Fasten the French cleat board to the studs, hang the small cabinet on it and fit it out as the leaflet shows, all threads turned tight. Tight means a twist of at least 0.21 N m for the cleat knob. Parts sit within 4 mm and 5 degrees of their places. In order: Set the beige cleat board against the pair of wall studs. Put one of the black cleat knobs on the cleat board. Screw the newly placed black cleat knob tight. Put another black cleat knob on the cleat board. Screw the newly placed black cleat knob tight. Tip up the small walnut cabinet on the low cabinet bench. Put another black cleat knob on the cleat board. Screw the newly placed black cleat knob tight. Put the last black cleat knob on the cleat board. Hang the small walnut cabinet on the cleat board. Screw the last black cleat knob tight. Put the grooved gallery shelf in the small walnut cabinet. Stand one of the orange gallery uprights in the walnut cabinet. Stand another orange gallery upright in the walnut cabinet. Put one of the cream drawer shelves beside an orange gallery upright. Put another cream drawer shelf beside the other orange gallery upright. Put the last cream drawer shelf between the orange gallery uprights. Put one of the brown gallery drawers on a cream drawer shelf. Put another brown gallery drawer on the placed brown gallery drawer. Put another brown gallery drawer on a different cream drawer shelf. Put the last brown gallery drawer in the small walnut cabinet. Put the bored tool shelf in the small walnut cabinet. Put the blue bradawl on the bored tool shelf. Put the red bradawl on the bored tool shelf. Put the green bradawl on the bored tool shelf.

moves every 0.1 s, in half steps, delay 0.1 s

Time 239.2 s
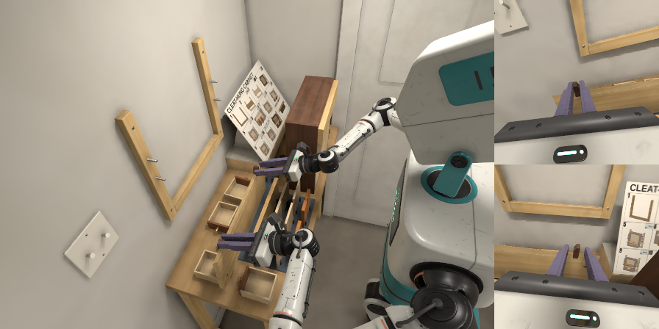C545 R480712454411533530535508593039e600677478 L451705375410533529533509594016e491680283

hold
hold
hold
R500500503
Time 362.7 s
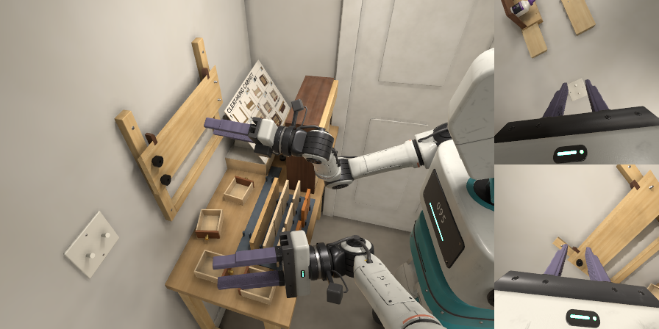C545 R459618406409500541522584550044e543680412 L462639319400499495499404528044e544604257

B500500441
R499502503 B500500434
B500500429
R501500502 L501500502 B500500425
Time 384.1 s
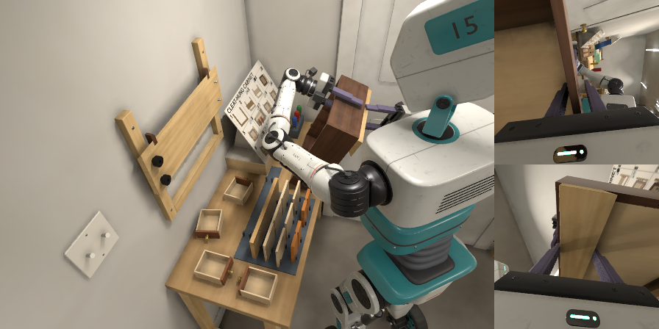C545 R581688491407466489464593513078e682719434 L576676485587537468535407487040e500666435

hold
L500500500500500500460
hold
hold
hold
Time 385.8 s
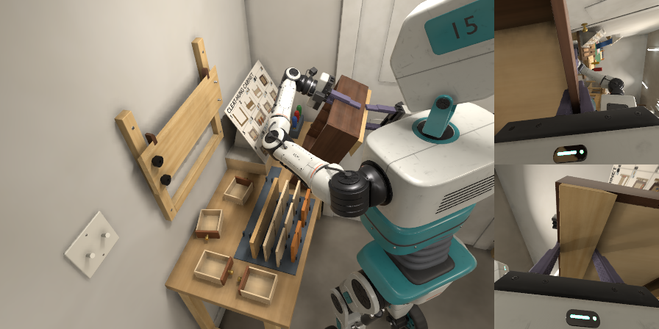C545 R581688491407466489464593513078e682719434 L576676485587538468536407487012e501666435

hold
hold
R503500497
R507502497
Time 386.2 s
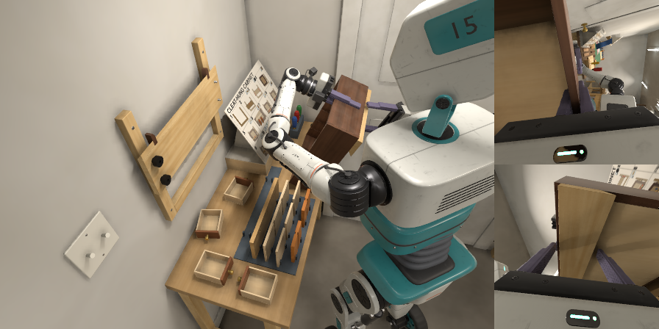C545 R580689491407466489465593513104e682719434 L576676485587538468536407487012e500666435

R519504495500500497500
R533502494501500494500
R553496493501500489500
R569490493502500483500
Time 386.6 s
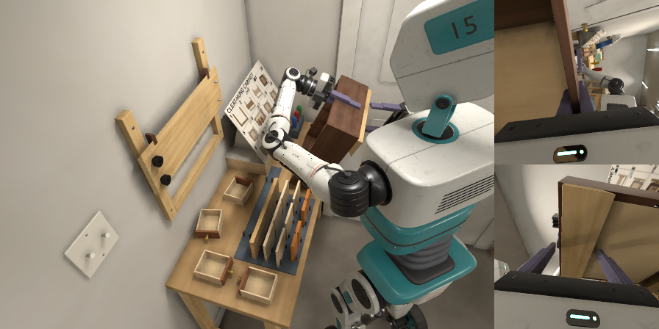C545 R585689490406468489467593513104e685718432 L576676485587538468536407487012e500666435

R583482497504500479500
R592474500503500475500
R595470500503500472500e586420495
R595468500503498472500
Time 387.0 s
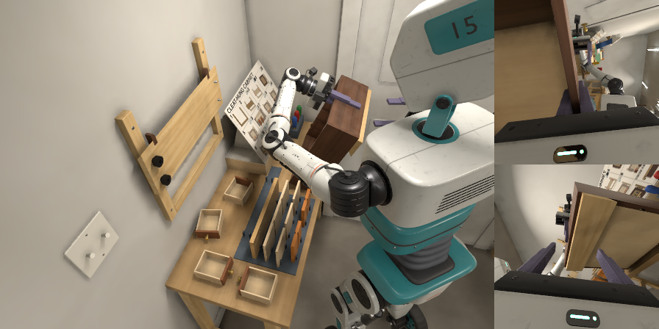C545 R602686490402484490482597515104e702707430 L576676485587538468536407487012e500666435

R590470500504498473500
R581472499504498476500
R564478500501498482500 L498498501
R542486502501500489500 L498494501
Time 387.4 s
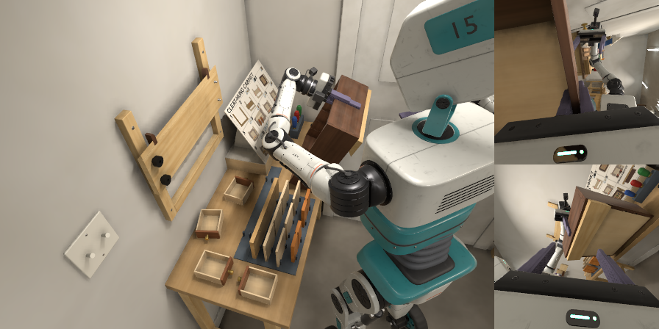C545 R622679489401504489503598518104e715691428 L576676485587538468536407487012e500666435

R524492501501500494500 L501490502
R511496501 L501482502
L503472500
L500462497
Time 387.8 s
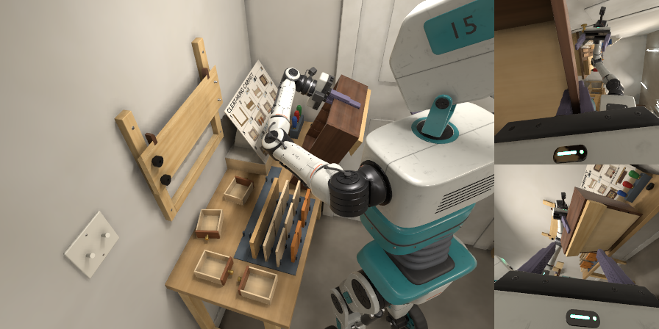C545 R628677490401511489509598518104e717688428 L576676485587537468535407487012e500666435

L500458497
L497452500503500507500
L497450500e500464503
L500448500504500505500e500462503
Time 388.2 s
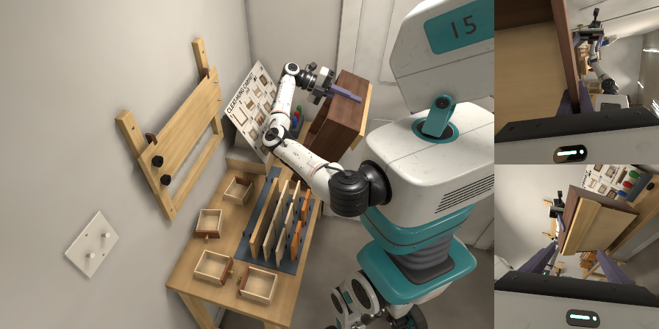C545 R628677490401510489508598518104e717688428 L576669485587536467534407488012e501663436

R500500497 L500450497e501466504
Re503496500 L499448498e504470505
L499448498e507466505
Re500496500 L499444498e505466503
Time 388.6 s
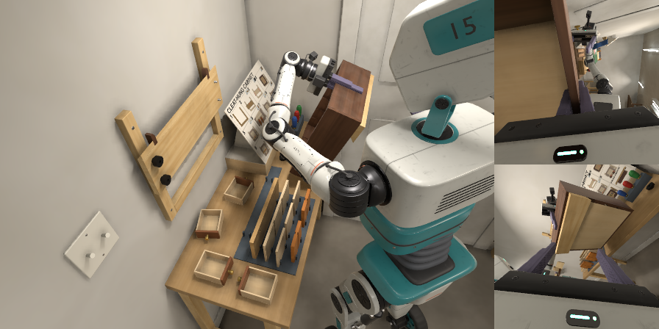C545 R628677490401510489508598518104e718688428 L576659485587537468535407487012e502657437

L499446498e505468503
Re498502501 L499448498e507466505
Re498502501 L500450500e508466504
Re500502500 L502454499e507468502
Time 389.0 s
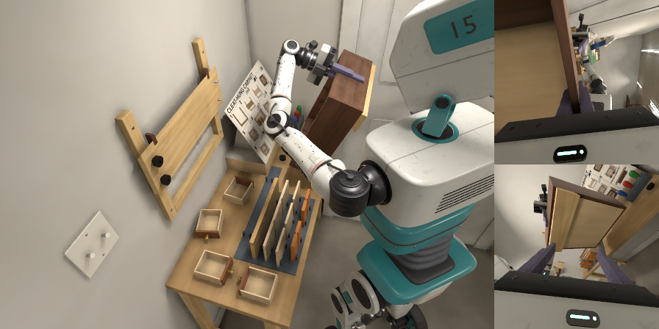C545 R628677490401510489508598518104e718688428 L576648485587537468535407487012e503651438

L499464498e507470499
Re502500499 L499474498e503482500
L499484498e506484501
Le500488500
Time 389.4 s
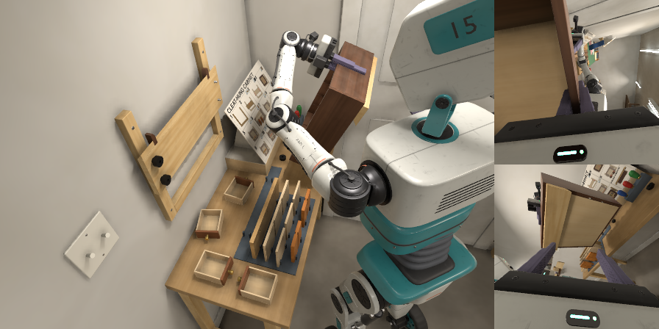C545 R628677490401510489508598518104e718688428 L576642485587537468535407487012e505647439

hold
L499494498
L499494498502500506500
hold
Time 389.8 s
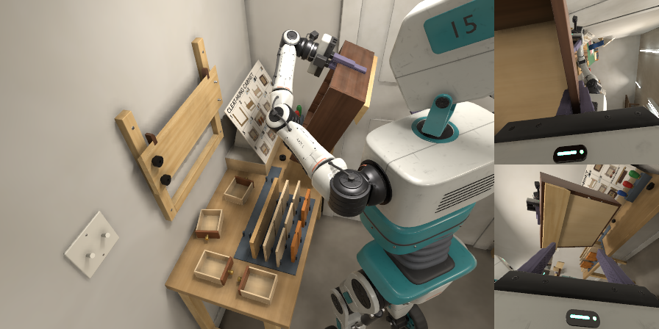C545 R628677490401510489508598518104e718688428 L576641485587536468534407487012e505646439

hold
hold
hold
hold
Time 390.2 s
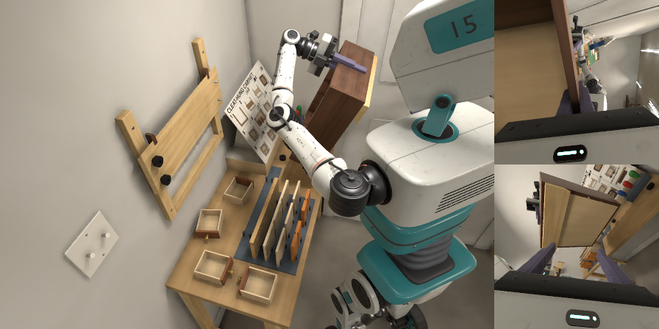C545 R628677490401510489508598518104e718688428 L576641485587537468535407487012e505646439

hold
R502498496 L499492496
hold
L499494496
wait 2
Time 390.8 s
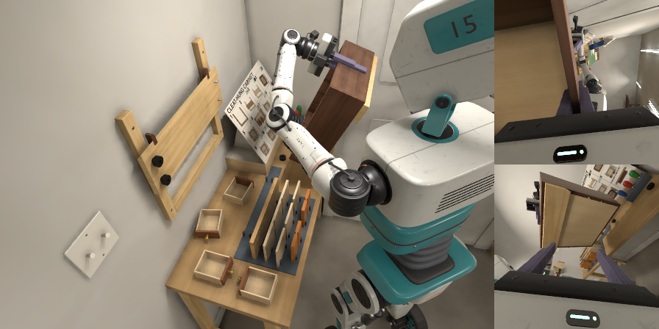C545 R628677490401510489508598518104e718688427 L576641485587537468535407487012e505646439

hold
hold
Le509512505
Le516520507
Le523528512
Le526538513
Le527540514
Le527540514
Le527540514
Le527540514
Le527540514
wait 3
Le508508504
Le515518509
Le520530509
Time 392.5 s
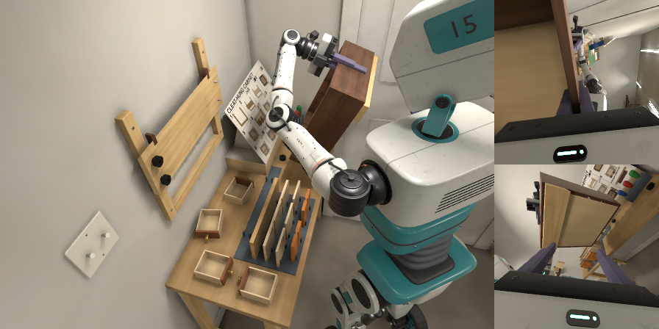C545 R628677490401510489508598518104e718688427 L576641485587537468535407487012e505646439

Le528540513
Le530534515
Le533536515
Le533536515
Le533536515
Le533536515
Le533536515
Le533536515
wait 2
L491492492502496506500
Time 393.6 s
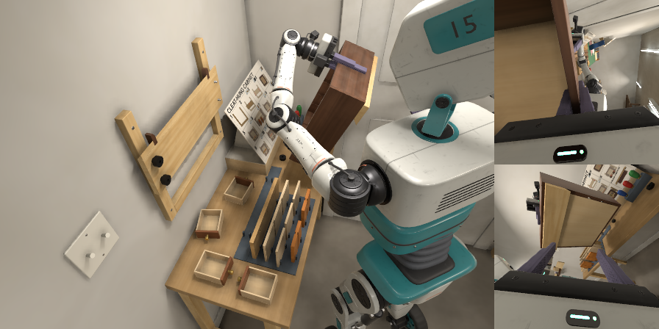C545 R628677490401510489508598518104e718688427 L576641485587537468535407487012e505647439

L480490485502490506500
L463488476502482506500
L449484469502476506500
L438480465502470506500
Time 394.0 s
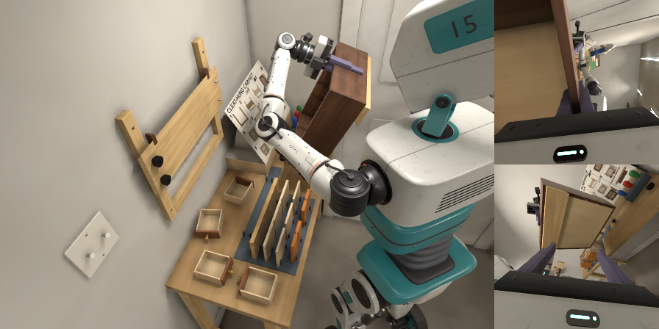C545 R628677490401510489508598518104e718688427 L571640482590538478536407491012e497650434

L431478466502466506500
L426476472501464504500e422504414
Re502498499 L424476479501464502500e431502412
L425476484502464499500e441504408
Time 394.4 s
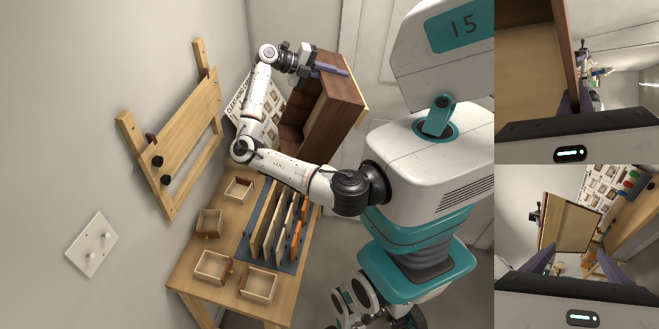C545 R628677489401510489508598518104e718688427 L557636476593537504537407501012e477654417

L425478486502466496500e450508407
L428480481504468492500e459516405
L431486471506470488500e463516391
L435488458506472485500e469516373
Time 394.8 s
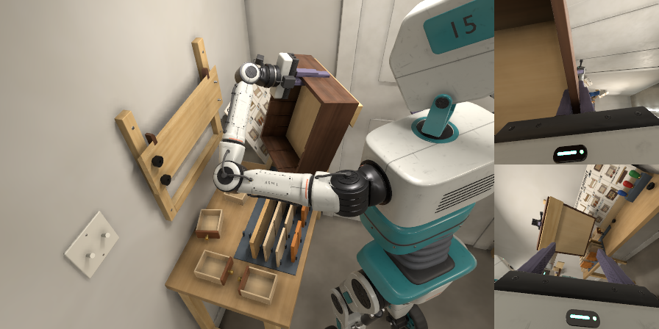C545 R628677490401510489508598518104e718688427 L541633472591528531527404507012e466658395

L436492446506474485500e480506364
L441496437506478485500e493484351
L450498435507482487500e507458350
Re500500500 L468496454505488493500e512466400
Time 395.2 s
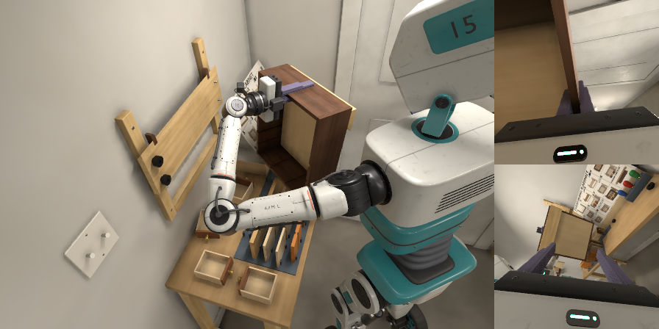C545 R628677489401510489508598518104e718688427 L528634461586510551509400503012e462660363

L486496473500496500500e510496461
L492492483500500500500e506514488
L494488489505498496500e504522486
L494490487506498495500e506522488
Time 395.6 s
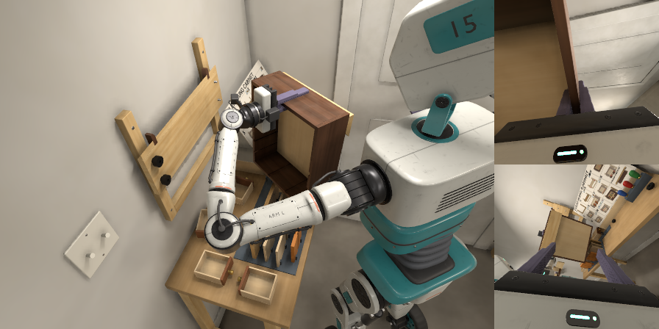C545 R628677490401510489508598518104e718687427 L524635456584509554508400504012e464655349

L493492485503498495500e506520482
L492488483502498496500e506526488
L495490484503498497500e506542495
L493486485506496498500e508546494
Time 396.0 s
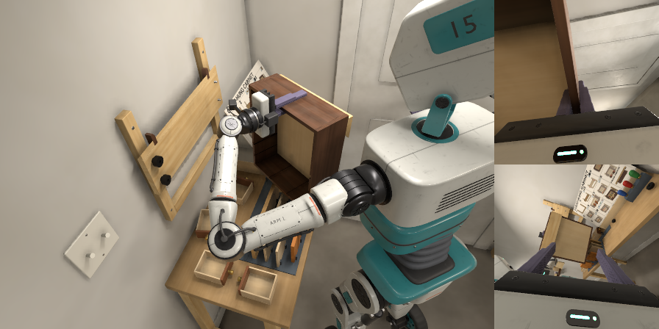C545 R628677489401510489508598518104e718688427 L523635453582506556505400503012e465661346

L492490483508496494500e512554490
L489490480507496492500e515552493
L493492485e511532494
Le503510497
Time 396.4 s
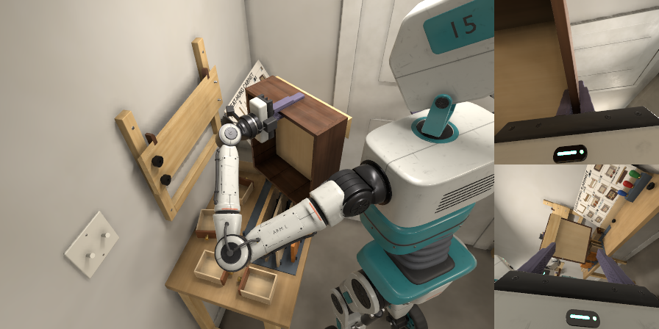C545 R628677489401510489508598518104e718687427 L521635450581502559502400500012e467671345

hold
hold
L502490499500500497500
hold
